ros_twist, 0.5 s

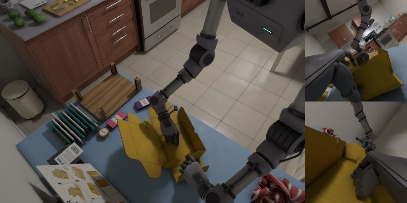R 360 13 12, 6 52 -85, 10 85 52, 0, tips 21 44 80, 20 46 124, 5 43 74, -11 40 66, -27 37 60. L 391 161 80, 4 -59 -80, -1 80 -59, 40, tips 13 -6 110, 24 -77 109, 5 -44 74, -12 -44 68, -27 -38 59. Base. Camera 634 421 963, -24 -58 -78, -89 45 -6

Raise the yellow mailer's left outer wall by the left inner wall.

right_twist: {linear: {x: 0.000, y: 0.000, z: 0.000}, angular: {x: 0.00, y: 0.00, z: 0.00}}
right_gripper: {position: 0.000}
right_thumb: {thumb_x: 0.000, thumb_y: 0.000, thumb_z: 0.000}
right_index: {index_x: 0.002, index_y: 0.004, index_z: 0.001}
right_middle: {middle_x: 0.000, middle_y: 0.000, middle_z: 0.000}
right_ring: {ring_x: 0.000, ring_y: 0.000, ring_z: 0.000}
right_little: {little_x: 0.000, little_y: 0.000, little_z: 0.000}
left_twist: {linear: {x: -0.001, y: -0.010, z: -0.008}, angular: {x: 0.00, y: 0.00, z: 0.00}}
left_gripper: {position: 0.022}
left_thumb: {thumb_x: 0.001, thumb_y: -0.008, thumb_z: -0.004}
left_index: {index_x: 0.000, index_y: 0.000, index_z: 0.000}
left_middle: {middle_x: 0.000, middle_y: 0.000, middle_z: 0.000}
left_ring: {ring_x: 0.000, ring_y: 0.001, ring_z: -0.001}
left_little: {little_x: 0.000, little_y: 0.000, little_z: 0.000}
cmd_vel: {linear: {x: 0.000, y: -0.001}, angular: {z: -0.004}}
